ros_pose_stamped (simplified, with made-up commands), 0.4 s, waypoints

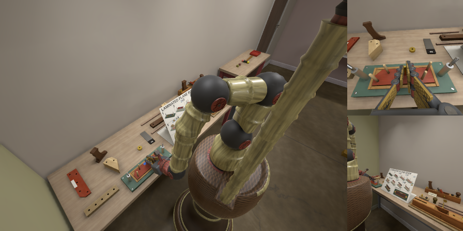R 416 156 70, 77 -17 -61, -22 -98 -1, 6. Base. Camera 50 516 914, 36 -63 -69, -86 -51 2
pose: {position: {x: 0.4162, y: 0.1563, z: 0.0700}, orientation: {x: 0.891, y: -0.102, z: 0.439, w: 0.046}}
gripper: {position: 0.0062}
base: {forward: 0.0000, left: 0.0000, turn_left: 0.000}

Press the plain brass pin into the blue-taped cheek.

pose: {position: {x: 0.4138, y: 0.1547, z: 0.0603}, orientation: {x: 0.892, y: -0.101, z: 0.437, w: 0.046}}
gripper: {position: 0.0002}
